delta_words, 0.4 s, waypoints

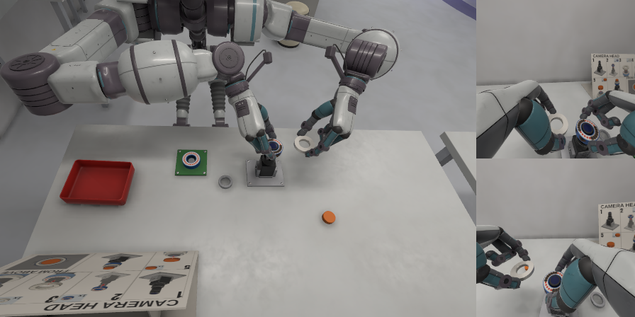R 138 566 436, 59 81 -8, -10 -3 -99, 31, tips 22 23 153, 21 94 155, 9 54 85. L 231 538 430, -54 83 -11, -16 3 99, 30, tips 21 -23 153, 22 -93 155, 9 -56 79. Camera 720, 6 83 56, 100 -8 0

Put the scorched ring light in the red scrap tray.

R left 45 up 42 near 5 cw 4 close 15t501517497i502482497m500500495 L away 1 close 16t502483497i502518497m500501501
